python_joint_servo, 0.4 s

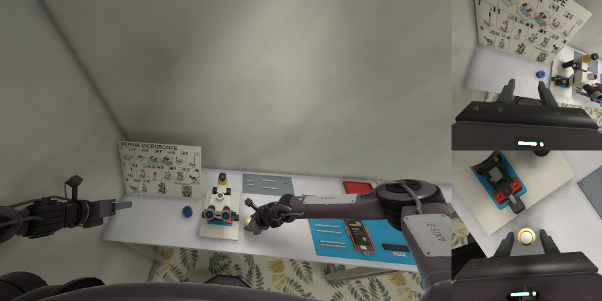R joints 66 31 -124 88 -21 -16 -101, 409 -82 39, 17 30 -94, 87 -50 -1, 54. L joints -60 46 52 130 -59 -12 -88, 341 393 286, 52 -18 -83, 11 -95 28, 49. Torso joints 947. Base. Head 5 48. Camera 133 9 837, 67 6 -74, 9 -100 0
right.servo_j([1.146, 0.542, -2.170, 1.534, -0.369, -0.278, -1.771])
right.gripper.move(0.054)
left.servo_j([-1.051, 0.797, 0.906, 2.264, -1.024, -0.218, -1.531])
left.gripper.move(0.049)
torso.move(0.947)
base.move(0.000, 0.000, 0.000)
head.move(0.088, 0.831)

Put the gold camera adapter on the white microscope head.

right.servo_j([1.147, 0.542, -2.170, 1.535, -0.373, -0.278, -1.770])
right.gripper.move(0.000)
